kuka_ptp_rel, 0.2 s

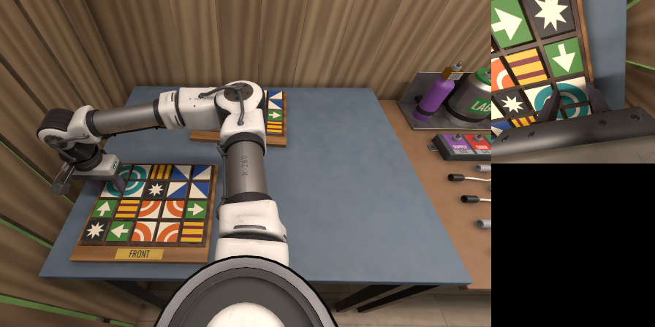R joints 4 92 -96 101 -90 83 -82, 595 369 37, 1 0 -100, 2 100 0, 49. Torso joints 630. Base. Head 0 52. Camera 245 0 595, 62 0 -79, 0 -100 0

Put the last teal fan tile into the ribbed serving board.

PTP_REL {A1 0.03, A2 -0.01, A3 0.01, A4 -0.01, A5 0.03, A6 -0.01, A7 -0.15}
GRIP(64.1)
